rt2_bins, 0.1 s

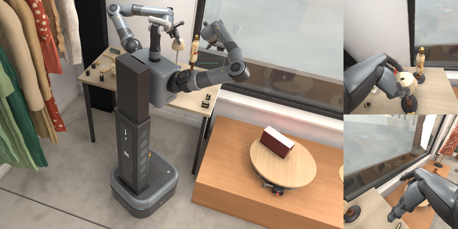R 483 -115 473, 33 38 -86, 77 -64 1, 67, tips 17 -10 123, 29 103 124, 6 44 75, -13 40 67. L 461 188 398, 31 -31 -90, -61 -79 5, 29, tips 18 -13 124, 26 -72 125, 6 -45 63, -14 -43 57. Base. Camera -967 -1007 1428, 57 47 -68, 69 -72 8

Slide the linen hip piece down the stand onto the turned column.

0 128 128 128 128 128 128 78 128 128 128 128 128 128 128 128 128 128 128 128 128 128 126 128 128 128 220 128 128 128 128 128 128 128 128 128 128 128 128 128 128 128
